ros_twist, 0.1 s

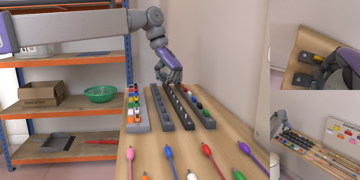R 679 493 16, -31 4 -95, 94 -16 -31, 0, tips 18 37 103, 19 57 103, 6 36 86, -8 31 78, -18 32 70. Base. Camera 740 -242 212, -22 94 -28, 98 21 -5

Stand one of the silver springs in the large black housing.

twist: {linear: {x: 0.002, y: -0.003, z: 0.009}, angular: {x: 0.00, y: 0.00, z: 0.00}}
gripper: {position: 0.000}
thumb: {thumb_x: 0.000, thumb_y: 0.000, thumb_z: 0.000}
index: {index_x: 0.000, index_y: 0.000, index_z: 0.000}
middle: {middle_x: 0.000, middle_y: 0.000, middle_z: 0.000}
ring: {ring_x: 0.000, ring_y: 0.000, ring_z: 0.000}
little: {little_x: 0.000, little_y: 0.000, little_z: 0.000}
cmd_vel: {linear: {x: 0.000, y: 0.000}, angular: {z: 0.00}}
